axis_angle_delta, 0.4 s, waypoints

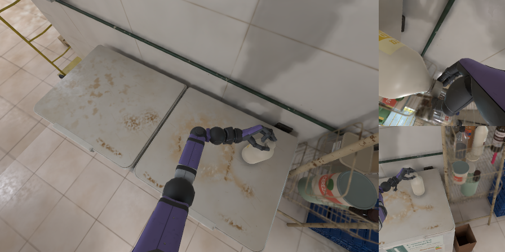R 567 -192 1168, -12 -99 -10, 98 -13 11, 35, tips 15 22 122, 24 72 123, 6 72 123, -9 31 78, -18 32 70. Base. Camera 249 28 1811, 32 18 -93, 49 -87 0

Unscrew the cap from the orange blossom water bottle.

position: 0.0 0.0 0.0; gripper: 1.3; thumb: 0.1 0.7 -0.1; index: -0.1 -0.8 -0.1; middle: 0.0 -0.7 -0.1; ring: 0.0 -0.1 -0.3; little: 0.1 0.0 -0.1
base: 0.0 0.0 0.0
